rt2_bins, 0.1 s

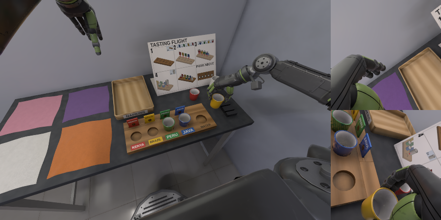R 433 -401 119, 0 -1 -100, 66 75 -1, 48, tips 15 13 125, 24 76 125, 6 76 125, -10 43 56, -22 42 51. L 588 51 372, 0 0 -100, -100 0 0, 96, tips 15 12 123, 21 -106 124, 4 -106 125, -13 -107 122, -28 -104 102. Base. Head -18 50. Camera 97 -27 552, 61 -20 -77, -31 -95 0

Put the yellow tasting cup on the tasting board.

0 126 138 135 128 128 128 165 128 128 128 128 128 128 128 128 128 128 128 128 128 128 128 128 128 128 128 128 128 0 128 128 128 128 128 128 128 128 128 128 128 128 128 128 128 128 128 128 128 128
